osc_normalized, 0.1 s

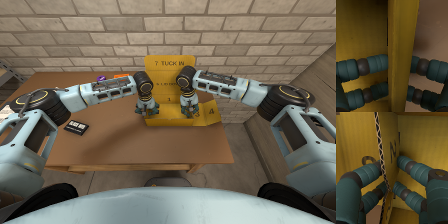R 474 -122 901, -7 -22 -97, -5 97 -22, 0, tips 19 -3 130, 19 12 132, -19 6 129, -19 -8 131. L 478 110 880, 0 5 -100, 0 100 5, 3, tips 19 11 105, 19 -9 104, -19 -9 104, -19 10 103. Base. Head 0 55. Camera 126 0 1401, 57 0 -82, 0 -100 0

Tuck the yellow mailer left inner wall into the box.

[0.000, 0.000, 0.000, 0.000, 0.000, 0.000, 1.00, 0.000, 0.000, 0.000, 0.000, 0.000, 0.000, 0.000, 0.000, 0.000, 0.000, 0.000, 0.000, 0.001, -0.002, -0.024, 0.000, 0.000, 0.000, 1.00, 0.000, 0.000, 0.000, 0.000, -0.009, 0.007, 0.000, -0.008, 0.009, 0.000, 0.009, 0.009, 0.000, 0.000, 0.000, 0.000, 0.000]
